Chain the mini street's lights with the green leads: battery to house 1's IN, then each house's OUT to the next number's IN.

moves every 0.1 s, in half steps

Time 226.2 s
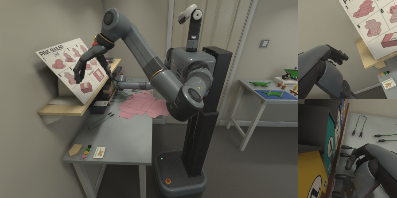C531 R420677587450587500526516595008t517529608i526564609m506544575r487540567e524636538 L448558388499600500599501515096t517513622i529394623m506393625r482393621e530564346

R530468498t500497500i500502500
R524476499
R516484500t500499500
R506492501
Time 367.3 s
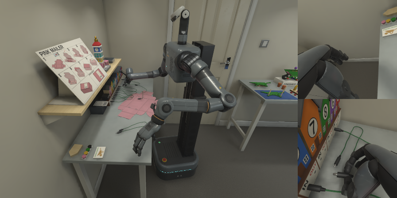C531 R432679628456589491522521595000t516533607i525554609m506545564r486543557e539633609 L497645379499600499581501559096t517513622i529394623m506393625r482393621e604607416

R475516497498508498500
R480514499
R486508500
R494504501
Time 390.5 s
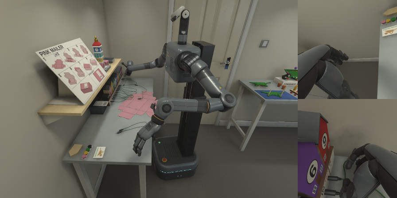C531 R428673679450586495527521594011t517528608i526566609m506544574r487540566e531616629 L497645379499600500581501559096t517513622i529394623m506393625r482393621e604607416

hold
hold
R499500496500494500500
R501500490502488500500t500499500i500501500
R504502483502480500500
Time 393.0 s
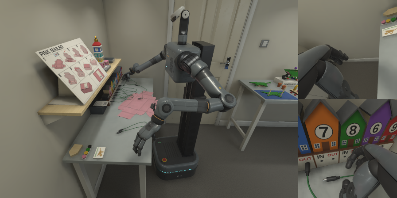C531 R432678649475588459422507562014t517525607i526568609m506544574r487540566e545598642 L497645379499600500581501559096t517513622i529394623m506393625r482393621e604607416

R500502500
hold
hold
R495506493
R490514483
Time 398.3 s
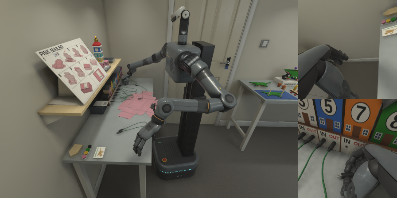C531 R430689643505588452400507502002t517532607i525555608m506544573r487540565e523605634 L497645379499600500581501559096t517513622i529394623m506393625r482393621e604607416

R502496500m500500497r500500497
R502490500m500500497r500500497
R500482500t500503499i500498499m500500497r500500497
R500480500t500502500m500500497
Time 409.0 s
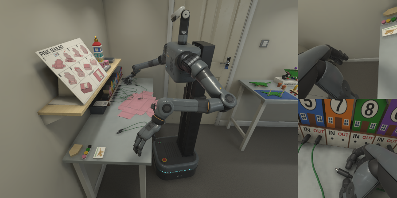C531 R438689650493588452404507526012t518527607i526566609m506544574r487540567e539610635 L497645379499600500581501559096t517513622i529394623m506393625r482393621e604607416

Rt499499501
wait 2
R502506502
Rt499502501i500498500
Rt499504501i499495500
R502504502
Ri499495500
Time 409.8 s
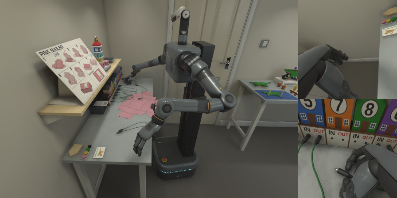C531 R438689650494588452404507526007t518529607i525562609m506544574r487540567e539610635 L497645379499600500581501559096t517513622i529394623m506393625r482393621e604607416

Rt499502500i499495500
Rt499502500i499495500
Rt499502500i499495500
Rt499500501i500499500
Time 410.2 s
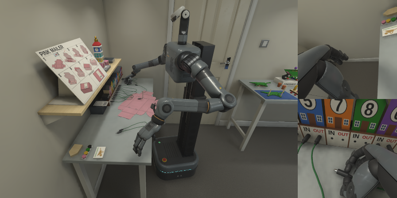C531 R438689650494588452404507526003t518531607i525556609m506544574r487540567e539610635 L497645379499600500581501559096t517513622i529394623m506393625r482393621e604607416

Rt499500500i500499499r500500499
Rt500502500i500497498m500500497r500500497
Rt500502499i500497498
R500502500t500503499i500496498m500500497r500500497
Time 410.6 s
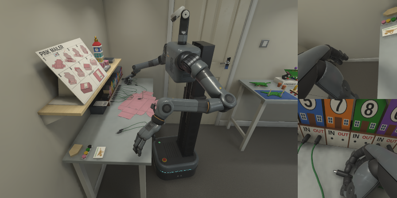C531 R438689650493588452404507526002t518531607i525555608m506544572r487541565e539610635 L497645379499600500581501559096t517513622i529394623m506393625r482393621e604607416

R500498500m500500497r500500497
R500490502t500503500m500500497r500500497
R500482502t500502500i500498499m500500497r500500497
R500480500i500498500r500501498
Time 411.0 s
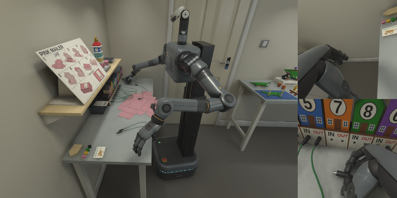C531 R438687651494588452404507526001t517532607i525555608m506544569r487541561e540609636 L497645379499600499581501559096t517513622i529394623m506393625r482393621e604607416

R500482498
R500490500t501503500
Ri500497499m500500501r500500501
hold
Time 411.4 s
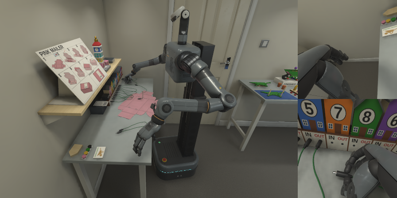C531 R438685650494588452404507526001t517532608i525555609m506544568r487541560e541608637 L497645379499600499581501559096t517513622i529394623m506393625r482393621e604607416

hold
R500490500t501505498i500496498m500500499
R500480500500502500500i499495497m500500497r500501498
R500472500502508500500t501506498e516474516
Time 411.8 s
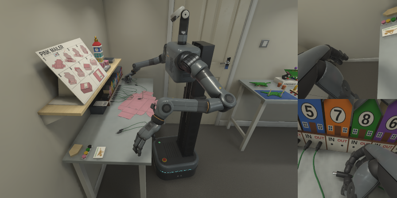C531 R438683650493588452404507527000t517533607i525554609m506544567r487542560e542607638 L497645379499600499581501559096t517513622i529394623m506393625r482393621e604607416

R499472496502516498500i500494497m500500497r500501497
R499480494502524498500
R499490490502532498500
R500498486500536498500t502507497i499494496m500501499r500500499
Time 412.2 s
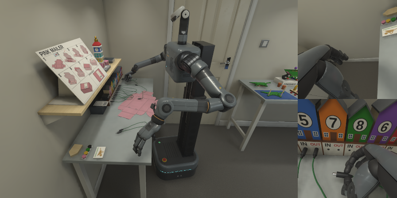C531 R438679649487588455410509542000t517533608i525554609m506544564r486543558e547601641 L497645379499600499581501559096t517513622i529394623m506393625r482393621e604607416

R500500484500538500500t502506498
R500500486500538498500t502507497i499493496
R498498486500540498500t503508496i500492495
R496500486500540498500t503510496i499491495
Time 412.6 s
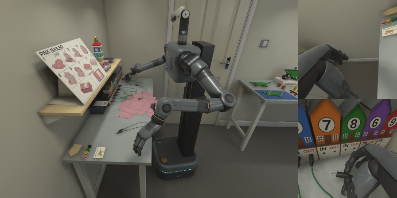C531 R437678646477588460425510565000t517533607i525554609m506545564r486543557e553608637 L497645379499600499581501559096t517513622i529394623m506393625r482393621e604607416

R496500486502540498500t503511495i499490494
R498500488502538498500i499489493
R500500486500538498500i499490494
R498500486500538498500t503509496i499491495
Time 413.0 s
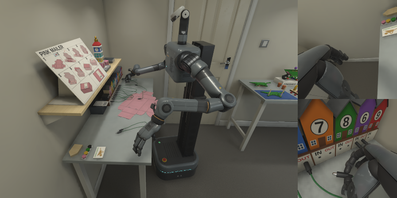C531 R436678644468589468447512584000t517533607i525554609m506545564r486543557e555619628 L497645379499600499581501559096t517513622i529394623m506393625r482393621e604607416

R496500484500538498500t503510495i499490494
R496500484499538496500t503511495i499489493
R496500484499538496500t503510495i499491494
R498500484500538498500t503507497i500494496m500500499
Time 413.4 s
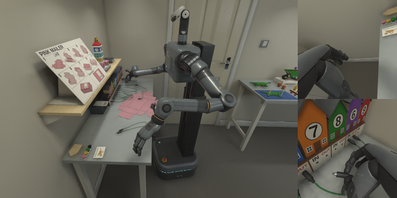C531 R435678641462589477473513595000t517533607i525554609m506545564r486543557e551627620 L497645379499600499581501559096t517513622i529394623m506393625r482393621e604607416

R498500486500538498500t503505498i500495497r500501499
R498500486500536498500
R496500484498536498500e468516474
R494502485498534498500
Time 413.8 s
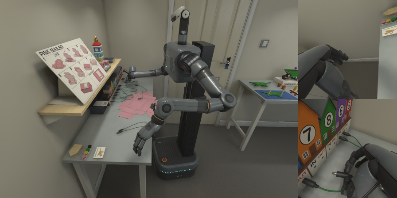C531 R435678639458590487501515599000t517533608i525554609m506545563r486544556e545632613 L497645379499600499581501559096t517513622i529394623m506393625r482393621e604607416

R491506489500530498500
R483512492500520498500
R477514497500510498500
R480514501500504500500
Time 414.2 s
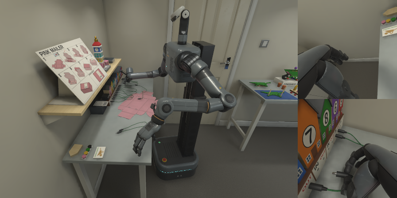C531 R431680637457590493517515597000t517533608i525554609m506545563r486544556e538633609 L497645379499600500581501559096t517513622i529394623m506393625r482393621e604607416

R486512500
R494506501
hold
hold
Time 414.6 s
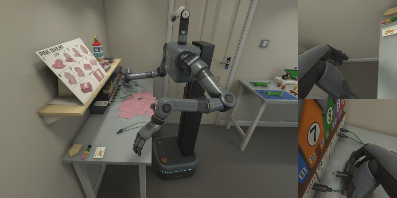C531 R430682637457590494517515597000t517533608i525554609m506545563r486544556e536633608 L497645379499600500581501559096t517513622i529394623m506393625r482393621e604607416

hold
R494502499500502498500
R486502500498506498500
R480504501498508498500
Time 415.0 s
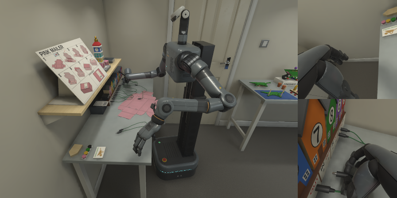C531 R428682637458590494520516597000t517533608i525554609m506545563r486544556e534633608 L497645379499600499581501559096t517513622i529394623m506393625r482393621e604607416

R476502501500508498500
R480502501500506498500
R484500500500504500500
R486500502
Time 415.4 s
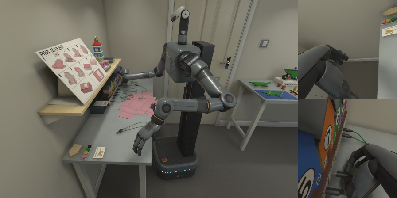C531 R423682638458591495524516596000t517533608i525554609m506545563r486544556e528632606 L497645379499600500581501559096t517513622i529394623m506393625r482393621e604607416

R488500502
R492500501
R492500499
Rt502507497i499493496r500499500
